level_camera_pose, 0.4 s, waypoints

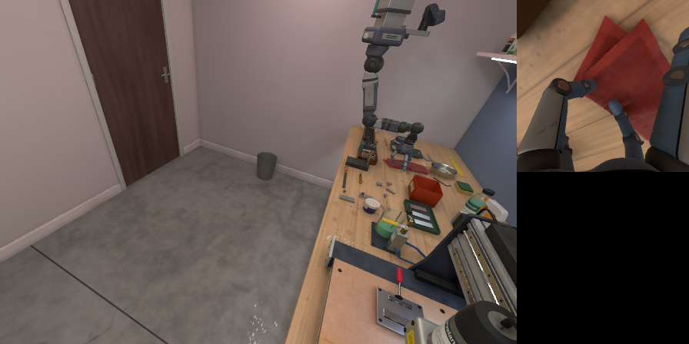R 1015 669 1244, 0 100 0, 97 0 -23, 34, tips 0 -25 147, 115 0 129, 0 25 146, -112 0 131. Base. Camera 1503, 5 56 83, 100 -10 0
R754667561500600500597500477034t500500500i500500500m500500500r500500500 B500500500

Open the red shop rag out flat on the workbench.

R754671561500600500597500477034t500499499r497500497
